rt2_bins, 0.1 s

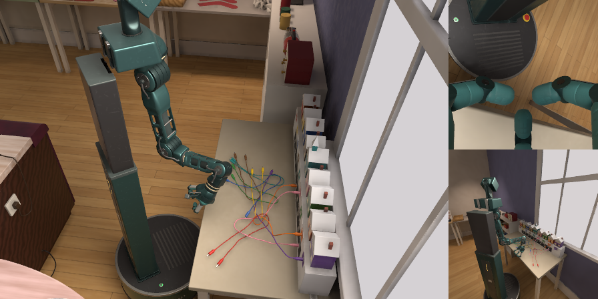R 141 -197 56, -24 51 -83, 61 74 28, 21, tips 0 -19 137, 16 9 136, -16 9 136. Base. Camera -256 -1154 1309, 36 64 -67, 88 -48 2

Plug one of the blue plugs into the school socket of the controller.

0 128 128 128 128 128 128 218 128 128 128 128 128 128 128 128 128 128 128 140
